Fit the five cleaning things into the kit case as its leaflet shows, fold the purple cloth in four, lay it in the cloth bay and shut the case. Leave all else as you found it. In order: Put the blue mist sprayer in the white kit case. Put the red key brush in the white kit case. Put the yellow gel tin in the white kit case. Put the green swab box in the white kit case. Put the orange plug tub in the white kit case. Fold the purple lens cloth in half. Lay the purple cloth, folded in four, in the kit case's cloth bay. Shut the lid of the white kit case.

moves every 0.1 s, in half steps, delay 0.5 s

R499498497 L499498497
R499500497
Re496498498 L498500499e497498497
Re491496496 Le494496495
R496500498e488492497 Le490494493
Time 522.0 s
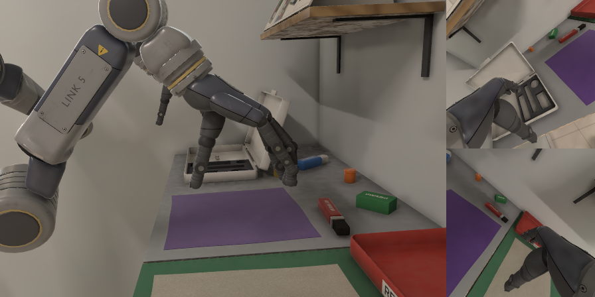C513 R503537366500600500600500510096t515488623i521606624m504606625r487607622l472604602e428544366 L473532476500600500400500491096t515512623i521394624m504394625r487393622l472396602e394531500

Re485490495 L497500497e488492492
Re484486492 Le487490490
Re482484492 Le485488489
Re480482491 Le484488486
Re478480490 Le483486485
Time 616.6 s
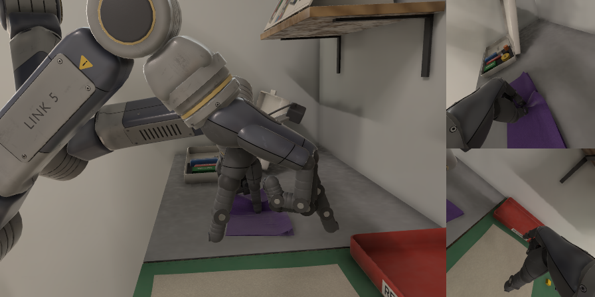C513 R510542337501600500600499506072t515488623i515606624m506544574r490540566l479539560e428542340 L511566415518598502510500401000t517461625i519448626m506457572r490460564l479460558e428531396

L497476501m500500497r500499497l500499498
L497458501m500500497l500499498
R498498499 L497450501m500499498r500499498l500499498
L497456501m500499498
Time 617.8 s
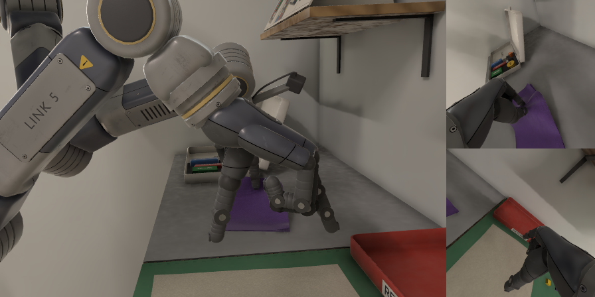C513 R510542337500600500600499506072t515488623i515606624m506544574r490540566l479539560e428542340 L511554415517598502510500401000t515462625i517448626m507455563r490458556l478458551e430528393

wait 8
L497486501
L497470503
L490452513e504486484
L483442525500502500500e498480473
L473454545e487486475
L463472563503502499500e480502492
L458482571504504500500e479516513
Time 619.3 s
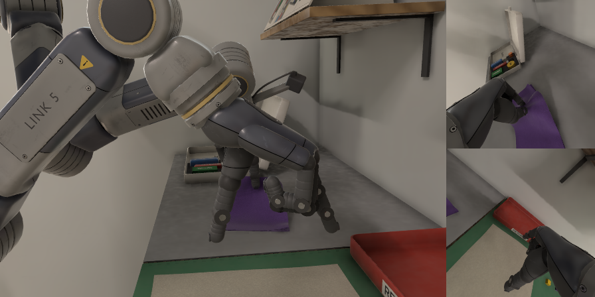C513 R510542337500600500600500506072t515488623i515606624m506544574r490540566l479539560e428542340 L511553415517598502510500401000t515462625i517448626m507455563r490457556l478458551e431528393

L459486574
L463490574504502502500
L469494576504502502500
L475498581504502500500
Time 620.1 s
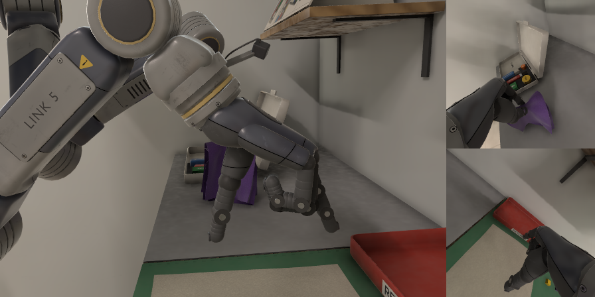C513 R510542337501600500600499506072t515488623i515606624m506544574r490540566l479539560e427542340 L500539436517598504507502400000t515462625i517448626m507455563r490457556l478458551e426529393

L493510586506500500500
L493514584506500500500e511512535
L492516583505500498500
L492518583505500498500
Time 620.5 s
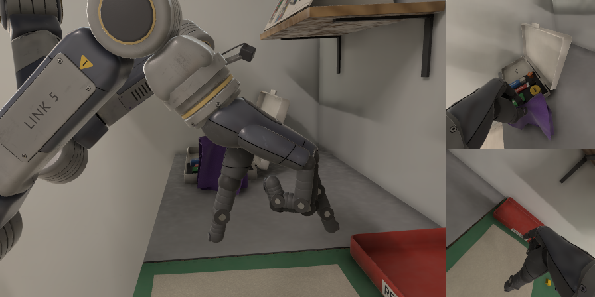C513 R510542337500600500600499506072t515488623i515606624m506544574r490540566l479539560e427542340 L496540454517598506506505400000t515462625i517448626m507455563r490457556l478458551e427533400

L492518581506498500500
L495518580506498500500
L495520580505500498500
L494522578504500500500
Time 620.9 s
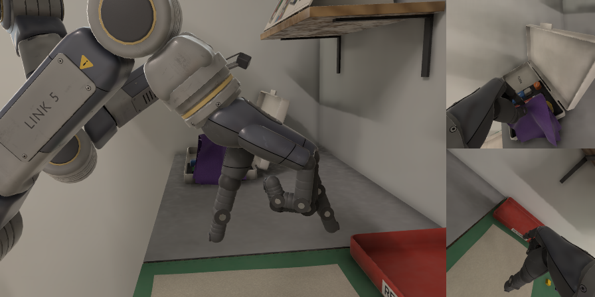C513 R510542337501600500600499506072t515488623i515606624m506544574r490540566l479539560e427542340 L495543473516598509506509401000t515462625i517448626m507455563r490457556l478458551e430535405

L493522575504500500500
L494522571504500500500
L493524569504500500500
L494524567505500498500
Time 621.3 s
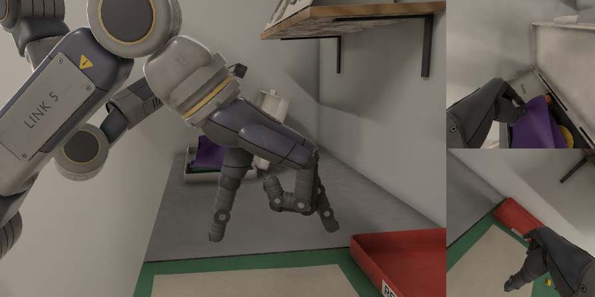C513 R510542337501600500600499506072t515488623i515606624m506544574r490540566l479539560e427542339 L494547491516598513506512401000t515462625i517448626m507455563r490457556l478458551e434536411

L496524563
L496522550
L497520540e520492515
L496520535
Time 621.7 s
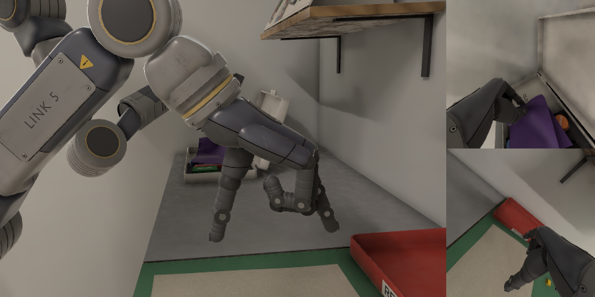C513 R510542337501600500600499506072t515488623i515606624m506544574r490540566l479539560e427542339 L492552508516597516506515401000t515462625i517448626m507455563r490457556l478458551e439535417

L497520533502500501500
L497518529
L497514523
L497506512
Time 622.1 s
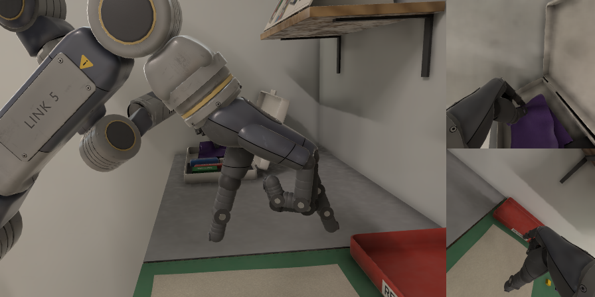C513 R510542337501600500600499506072t515488623i515606624m506544574r490540566l479539560e427542339 L492558521517597517506516402000t515462625i517448626m507455563r490457556l478458551e444534423

hold
L498498499
hold
hold
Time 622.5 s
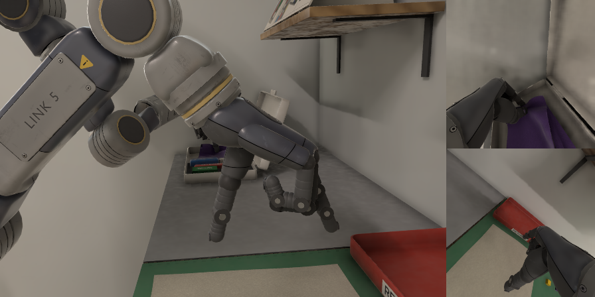C513 R510542337501600500600499506072t515488623i515606624m506544574r490540566l479539560e427542339 L491562529516597518506517402000t515462625i517448626m507455563r490457556l478458551e447533426

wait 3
L499500497
hold
hold
L498498499
hold
hold
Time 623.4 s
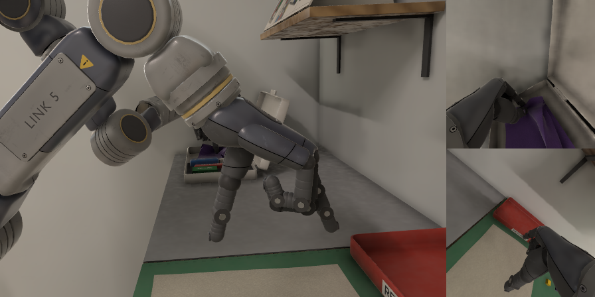C513 R510542337500600500600500506072t515488623i515606624m506544574r490540566l479539560e427542339 L491563531516597518506517402000t515462625i517448626m507455563r490457556l478458551e447533427

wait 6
L497500501
L497500503t502481493i503517493m500500501r500500501l500501501
L498500506t501492497i501505497m500501505r500502504l500500503
L498498506t500503499i499494499m500502510r500503508l501502507
L498500506t500506500i499491500m500501509r500502505l501501504
L498500506t500508500i499491500m500500506
L498498504503500499500t500505501i499494501r500500502l500500502
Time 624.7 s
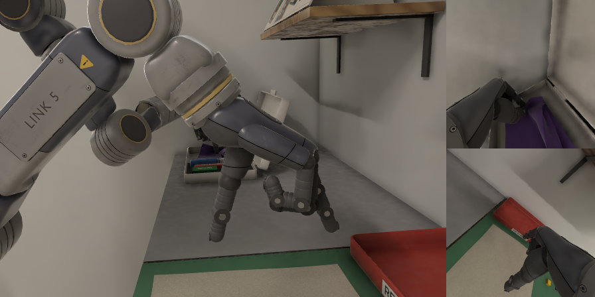C513 R510542337500600500600499506072t515488623i515606624m506544574r490540566l479539560e427542339 L491563531516597518506517402000t515462625i517448626m507455563r490457556l478458551e447533427

L499496502504500500500i500499500m500500502
L498484499506500500500
L497472497t500504500i500497500r500500502
L498462490501502498500t500512500i500488500l500501501
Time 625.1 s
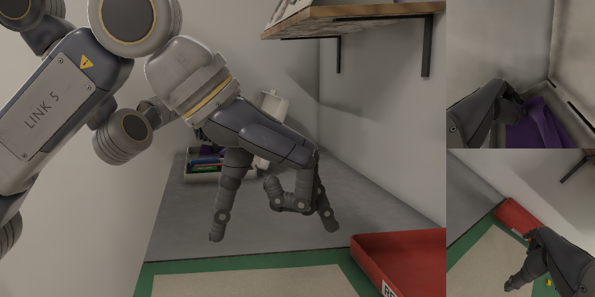C513 R510542337500600500600499506072t515488623i515606624m506544574r490540566l479539560e427542339 L491564532516597518506517402000t515463624i516444625m507457571r490460563l479460557e448533428

L499458482498502495500t500520500i499480500
L498452469494502489500t500525500i499474500
L499448456492502484500t500521500i500479500
L498450452490502483500l501500500
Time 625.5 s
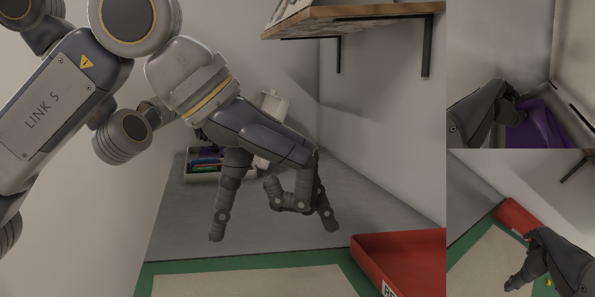C513 R510542337500600500600499506072t515488623i515606624m506544574r490540566l479539560e427542339 L491562533516596521506520402005t515468625i516439625m507456574r490460564l478460558e447533428

L498456454492502484500
L497466464493502486500i500499500
L498478478495502491500
L498490488
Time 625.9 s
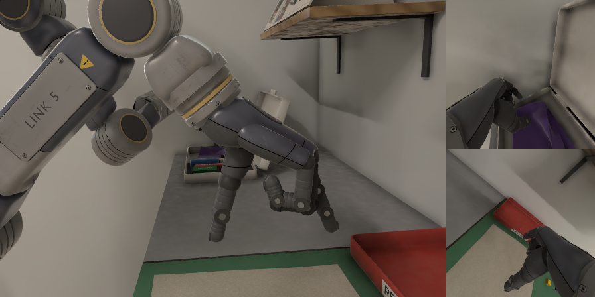C513 R510542338500600500600500506072t515488623i515606624m506544574r490540566l479539560e427542339 L491554529521596519506518402033t515486625i515420626m507456575r490460566l478461559e448533426

hold
L497498501
L497498501e510494498
hold
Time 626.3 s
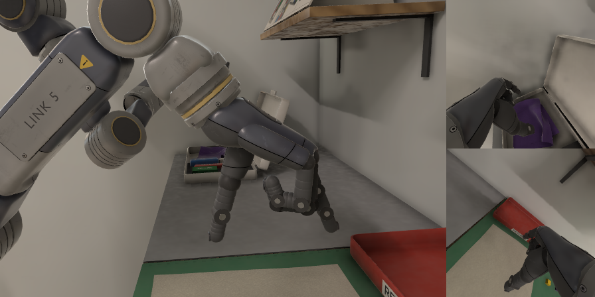C513 R510542337500600500600499506072t515488623i515606624m506544574r490540566l479539560e427542339 L492544519532594513506512401052t515499625i515408626m507456575r490460566l479461559e446533422

hold
L496510500503500499500
L493524501506500500500
L488540502511500500500
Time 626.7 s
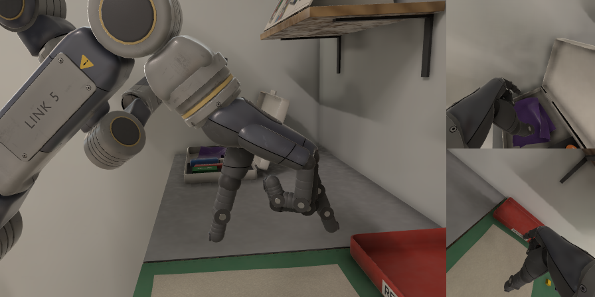C513 R510542337500600500600500506072t515488623i515606624m506544574r490540566l479539560e427542340 L492543518534593512506511401052t515499625i515407626m507456575r490460566l479461559e446533422

L485548500513500501500
L487542499511500500500
L491526501509500499500
L495512502
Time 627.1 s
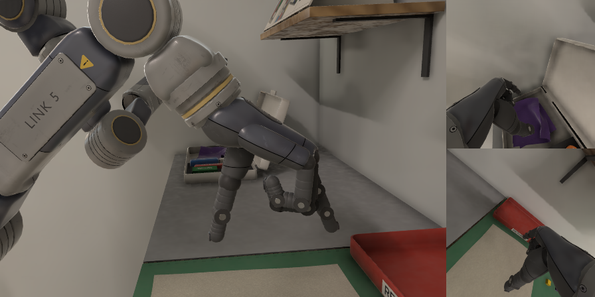C513 R510542337500600500600500506072t515488623i515606624m506544574r490540566l479539560e427542340 L492544518534593512506511401052t515499625i515407626m507456575r490460566l479461559e446533421

L498504499
hold
hold
hold
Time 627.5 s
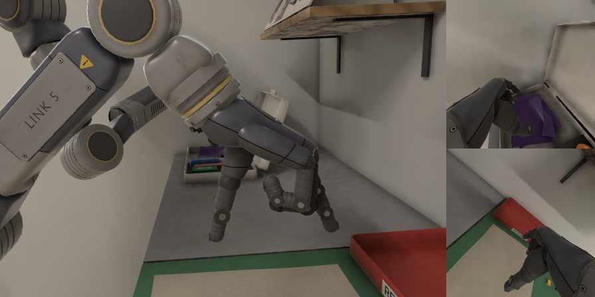C513 R510542337500600500600499506072t515488623i515606624m506544574r490540566l479539560e427542340 L489553519533592520506519402052t515499625i515407626m507456575r490460566l479461559e433538420

L498510499
L501520498
L508520497
L514516497
L520508498500498500500
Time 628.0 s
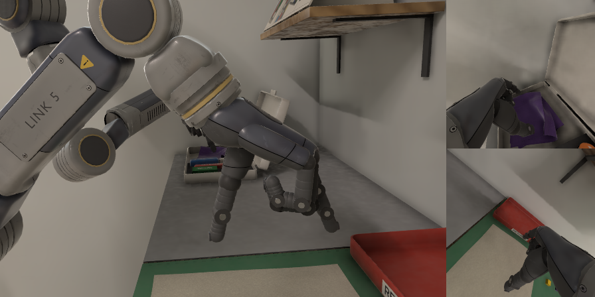C513 R510542337500600500600500506072t515488623i515606624m506544574r490540566l479539560e427542340 L489555519533592522506521402052t515499625i515407626m507456575r490460566l479461559e431539420

L521502496
L523498497500500500500
L523498497
L523496497
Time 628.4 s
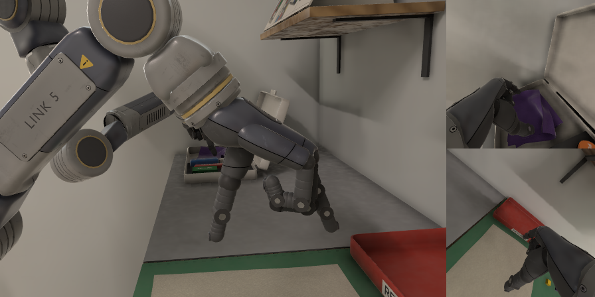C513 R510542337501600500600499506072t515488623i515606624m506544574r490540566l479539560e427542340 L490558519533592522506521402052t515499625i515407626m507456575r490460566l479461559e430540420

L523498497
L522500498
L522502498
L522500498
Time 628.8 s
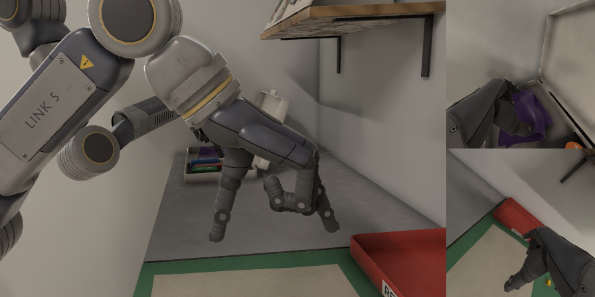C513 R510542337500600500600499506072t515488623i515606624m506544574r490540566l479539560e427542340 L495560518533592522506521402052t515499625i515407626m507456575r490460566l479461559e434538420

L522496498
L517482501
L506468500
L492456499496500498500
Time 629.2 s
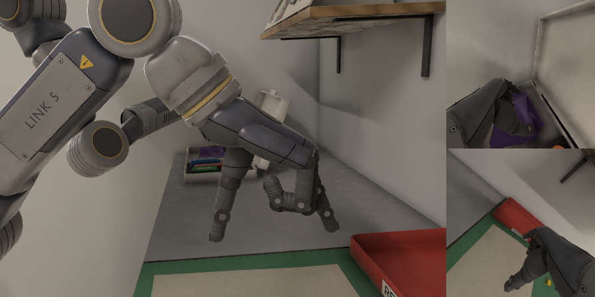C513 R510542337501600500600499506072t515488623i515606624m506544574r490540566l479539560e427542340 L500560518533592522506521402052t515499625i515407626m507456575r490460566l479461559e438536419

L478450495493500497500
L466448494489502495500
L457452493487502495500e516490498
L466464494491500496500
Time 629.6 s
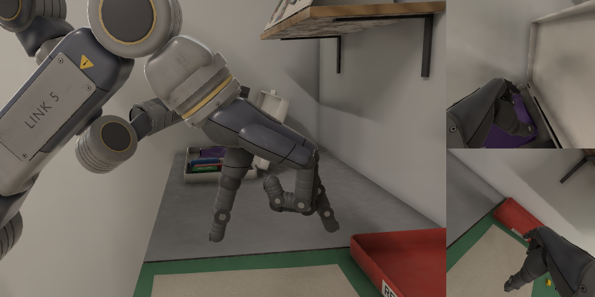C513 R510542337500600500600499506072t515488623i515606624m506544574r490540566l479539560e427542340 L505559518533592522506521402052t515499625i515407626m507456575r490460566l479461559e443534419

L479476493494500498500
L488488497
L494496500498500499500
hold
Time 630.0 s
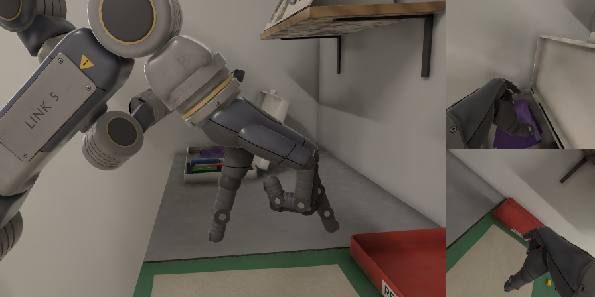C513 R510542337500600500600500506072t515488623i515606624m506544574r490540566l479539560e427542340 L501548517535592517506516401052t515499625i515407626m507456575r490460566l479461559e446533419

hold
hold
L494508500498500504500
L487522501495500507500
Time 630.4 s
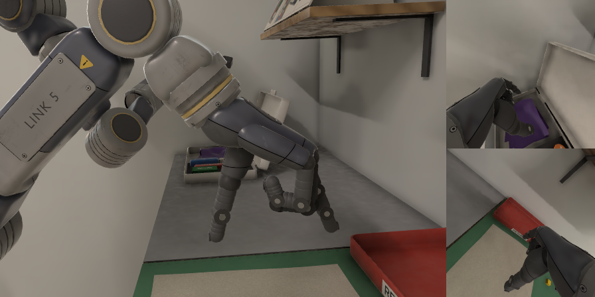C513 R510542337500600500600500506072t515488623i515606624m506544574r490540566l479539560e427542340 L496543516537592512506511401052t515499625i515407626m507456575r490460566l479461559e447531419

L475540503492498510500
L468554504488498512500
L470560505488500514500
L474556505491500511500
L482548501494500508500
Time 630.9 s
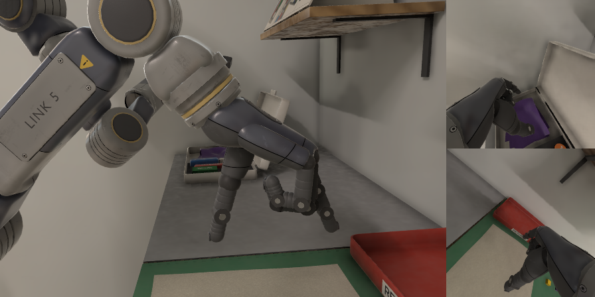C513 R510542337500600500600499506072t515488623i515606624m506544574r490540566l479539560e427542340 L496544516536593511506510401052t515499625i515407626m507456575r490460566l479461559e448531419

L492536499497500503500
L496526498
L498518499
L494508504
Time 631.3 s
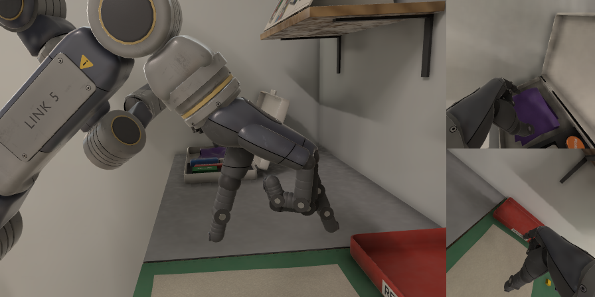C513 R510542337501600500600499506072t515488623i515606624m506544574r490540566l479539560e427542340 L490555516528596504506503400052t515499625i515407626m507456575r490460566l479461559e446533421

L492502508i500501500
L491502511t500493501i500507501m500500498r500500499l500500499
L490500513t500487501i500513501m500500497r500500497l500500497
L489492511t500484500i500514500m500500497
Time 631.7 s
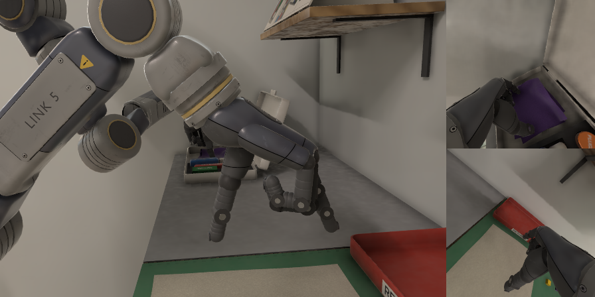C513 R510542337500600500600499506072t515488623i515606624m506544574r490540566l479539560e427542340 L488564517524597501506500400052t515499625i515407626m507456575r490460566l479461559e443535422

L492484508m500500497r500500497
L498468504t499492499i500506499m500500497r500500497l501499498
L503452497503500499500t499491498i500508498m500500497l501499498
L515442491507500494500t500494499i500506499m500500497r500500497l501499498
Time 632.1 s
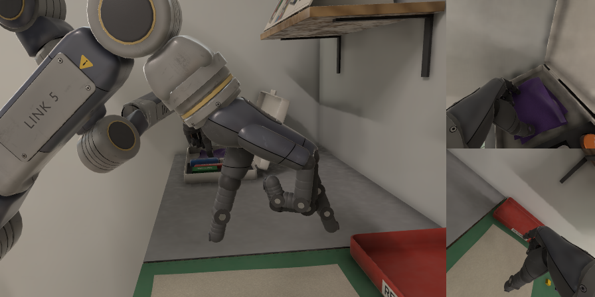C513 R510542337501600500600499506072t515488623i515606624m506544574r490540566l479539560e427542340 L487565518525597501506500400052t516500625i516410626m507456574r490460566l479461559e443535422

L528442485509500489500t500510500i500489500m500500505r500499504l500501504e515488485
L535444482511500485500t500520501i500479501
L535448482512500486500
L527460487511502489500r500500502
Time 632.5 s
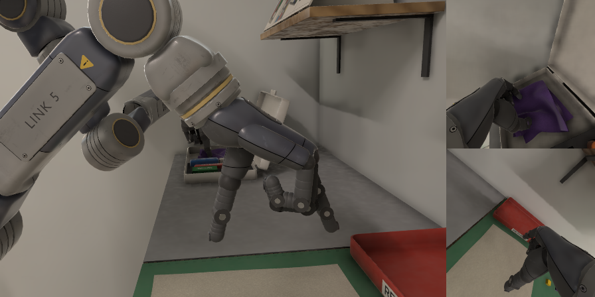C513 R510542338500600500600500506072t515488623i515606624m506544574r490540566l479539560e427542340 L486561520524597501506500400029t516484625i516424626m507456570r490460562l479461556e445534424

L517474490505502493500
L509486495502500496500
hold
hold
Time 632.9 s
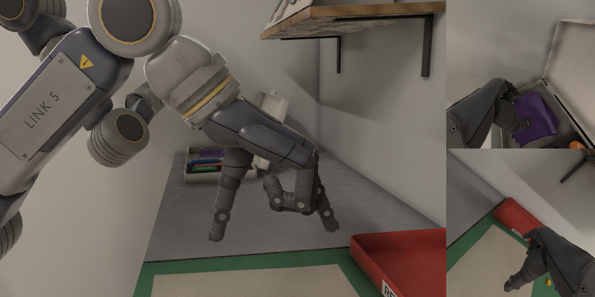C513 R510542337501600500600499506072t515488623i515606624m506544574r490540566l479539560e427542340 L492549518531595507506505400037t515489625i515417626m507457573r490459564l479461558e448532421

hold
L503490497500500494500
L514480493500502489500
L528466485497502481500
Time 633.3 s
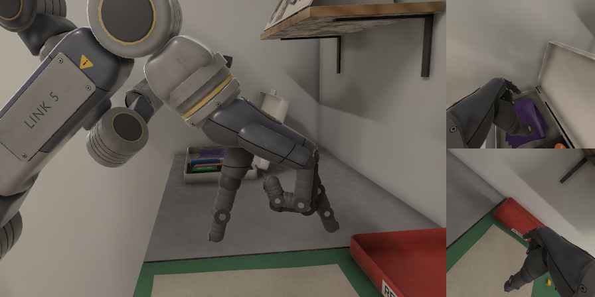C513 R510542337500600500600499506072t515488623i515606624m506544574r490540566l479539560e427542339 L496543516536592512506510401052t515499625i515408626m507456574r490459566l479461559e448531419

L539454479496502472500
L547442476497502466500
L552436474496502464500
L556434474496502462500
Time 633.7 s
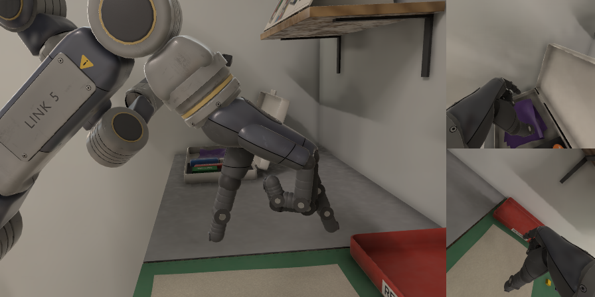C513 R510542337500600500600500506072t515488623i515606624m506544574r490540566l479539560e427542339 L497542515539591512506510401052t515499625i515408626m507456574r490459566l479461559e448531419

L556436474496502462500
L556444475497502466500
L554456479497500471500
L551480486498500480500e512484486
